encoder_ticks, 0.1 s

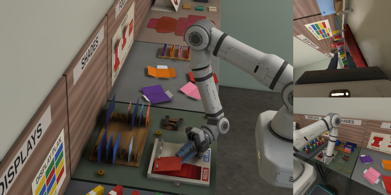R joints 20 68 136 110 85 76, 441 84 63, 58 79 -22, -26 -8 -96, 26. Torso joints 603. Base. Camera 413 1366 1067, 11 -85 -51, -99 -16 5
2274,2825,3594,3299,3013,2917,26,603,0,0,2048

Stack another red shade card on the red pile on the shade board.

2284,2832,3607,3292,3016,2896,50,603,0,0,2048
